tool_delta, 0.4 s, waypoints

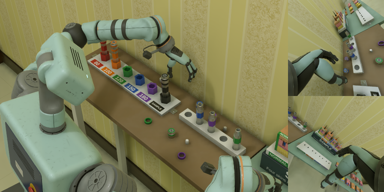R 208 908 632, 0 100 0, 82 0 57, 81, tips 13 -10 103, 18 89 104, 3 90 105. L 73 1062 1253, 0 100 -1, -97 0 26, 54, tips 13 -6 105, 20 -72 105, 5 -72 105. Base. Camera 1237, -3 67 74, 100 5 0

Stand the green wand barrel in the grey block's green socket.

R500500500500500500500 L578378506501500474500t500500500i500499500m499499500 B500500500
